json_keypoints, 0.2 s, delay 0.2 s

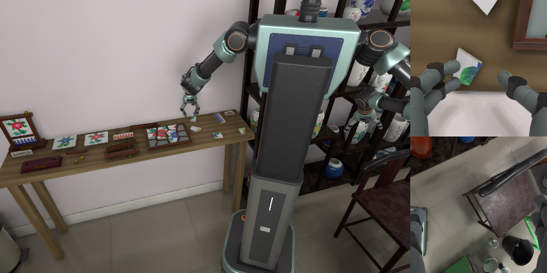R 275 -381 207, 40 -28 -87, 9 -94 34, 126, tips 0 -75 146, 12 74 147, -12 74 147. L 385 568 59, -1 1 -100, -53 85 1, 45, tips 0 32 145, 12 -30 147, -12 -30 146. Base. Camera -965 67 946, 77 23 -60, 28 -96 0
{"right": {"points": [226.8, -347.4, 312.2, 268.3, -313.0, 182.4, 280.9, -449.7, 232.5], "thumb": [0.0, -74.9, 145.6], "index": [11.5, 73.6, 146.7], "middle": [-11.5, 73.6, 146.7]}, "left": {"points": [385.6, 567.3, 178.5, 367.6, 595.5, 58.8, 401.9, 540.8, 58.2], "thumb": [0.0, 31.7, 145.0], "index": [11.5, -29.9, 147.1], "middle": [-11.5, -30.0, 146.4]}, "base": [0.0, 0.0, 0.000]}

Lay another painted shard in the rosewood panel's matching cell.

{"right": {"points": [226.8, -347.4, 312.0, 268.4, -313.1, 182.3, 281.0, -449.7, 232.4]}, "left": {"points": [401.4, 555.1, 169.3, 389.3, 585.8, 49.4, 412.5, 525.2, 49.1], "thumb": [0.0, 31.8, 145.0], "index": [11.5, -30.0, 147.1], "middle": [-11.5, -30.5, 146.3]}, "base": [0.0, 0.1, 0.000]}
